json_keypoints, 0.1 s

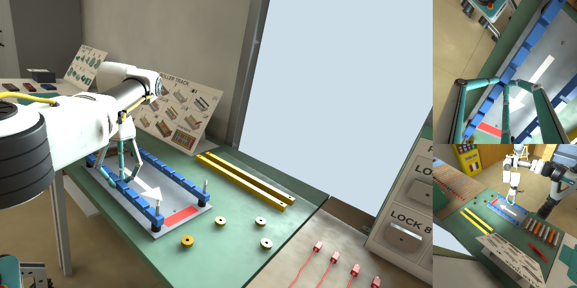R 422 -287 42, 4 1 -100, 98 21 4, 9, tips 0 -21 198, 2 5 200, -3 6 195. Base. Camera 210 -890 453, 62 68 -38, 77 -62 16
{"arm": {"points": [417.8, -288.1, 161.8, 408.1, -289.7, 41.3, 436.6, -283.6, 42.5], "thumb": [0.0, -20.9, 198.4], "index": [2.0, 5.4, 199.6], "middle": [-3.1, 5.6, 195.3]}, "base": [0.0, 0.0, 0.000]}

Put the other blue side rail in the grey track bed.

{"arm": {"points": [417.7, -288.4, 163.2, 392.7, -293.2, 42.1, 451.7, -280.6, 44.5], "thumb": [0.0, 13.0, 185.5], "index": [-32.0, -22.5, 174.6], "middle": [24.5, -14.4, 178.3]}, "base": [0.1, -0.1, 0.000]}
